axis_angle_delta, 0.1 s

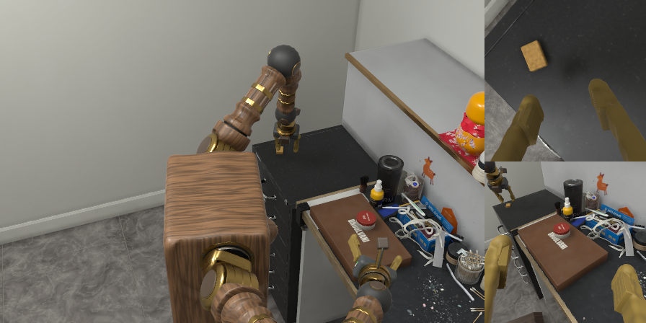R 391 -117 296, 30 90 -32, 86 -40 -32, 100. L 294 610 79, 11 36 -93, 96 -30 -1, 48. Camera 21 -997 1286, 5 79 -62, 100 -8 -2

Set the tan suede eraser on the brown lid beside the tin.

right position: 0.0 0.0 0.0; rotation: -0.77 -0.23 -0.60 0.1
left position: -1.6 4.6 -0.7; rotation: 0.05 -0.08 1.00 6.8; gripper: 4.5
